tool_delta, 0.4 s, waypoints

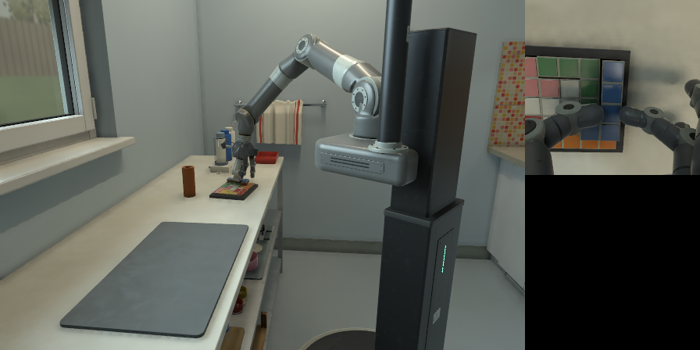R -106 442 1588, -14 99 7, 28 -3 96, 16, tips 0 -22 158, 30 94 176, 0 18 160, -30 94 176. Camera 479, 0 26 97, 100 1 0

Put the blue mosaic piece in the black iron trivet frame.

R498496508499501500485t500508495i500500500m500485492r500500500
